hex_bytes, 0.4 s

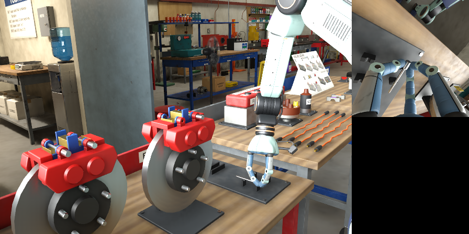R 247 462 875, -16 93 -35, -65 -36 -67, 6, tips 0 -21 146, 5 2 146, -6 3 146. Base. Camera 1226, -1 26 97, 100 5 0

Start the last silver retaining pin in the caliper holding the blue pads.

8C09D256D89D7D5804F8A800800800800800800800800800800800800
